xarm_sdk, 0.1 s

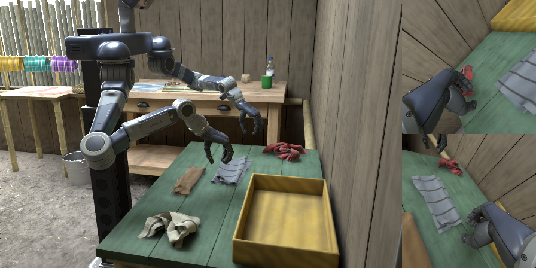R 429 -170 113, 2 5 -100, 86 50 4, 26, tips 15 26 124, 21 67 125, 4 67 125, -13 68 121, -28 70 109. L 498 195 111, 5 -6 -100, -96 27 -6, 30, tips 15 -24 124, 21 -69 125, 4 -69 125, -12 -70 121, -28 -72 109. Base. Camera 684 -1299 580, -26 92 -30, 96 26 -2
right.set_servo_cartesian([429.1, -169.9, 112.8, 177.7, -2.0, 120.2])
right.set_gripper_position(233)
right.move_thumb(15.3, 26.1, 124.3)
right.move_index(21.1, 67.4, 125.5)
right.move_middle(3.7, 67.5, 125.2)
right.move_ring(-12.6, 67.7, 121.4)
right.move_little(-27.9, 69.5, 109.3)
left.set_servo_cartesian([498.2, 195.1, 110.6, -176.3, -2.2, -105.8])
left.set_gripper_position(268)
left.move_thumb(14.8, -24.0, 124.3)
left.move_index(20.7, -69.4, 125.5)
left.move_middle(3.9, -69.3, 125.5)
left.move_ring(-12.1, -70.1, 121.2)
left.move_little(-28.1, -71.5, 109.0)
base.move(0.0, 0.0, 0.0)

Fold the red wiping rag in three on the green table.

right.set_servo_cartesian([429.0, -170.0, 112.8, 177.7, -2.0, 120.3])
right.move_thumb(14.9, 25.4, 124.0)
right.move_index(21.4, 67.5, 125.7)
right.move_middle(3.8, 67.8, 124.6)
right.move_ring(-13.0, 67.6, 121.1)
right.move_little(-27.3, 69.3, 109.8)
left.set_servo_cartesian([530.9, 209.5, 106.0, -176.4, -2.5, -110.2])
left.set_gripper_position(265)
left.move_thumb(15.0, -23.9, 124.3)
left.move_index(20.7, -69.5, 125.4)
left.move_middle(4.0, -69.0, 125.4)
left.move_ring(-12.1, -70.2, 121.2)
left.move_little(-28.0, -71.7, 109.0)
base.move(-0.1, -0.2, 0.0)
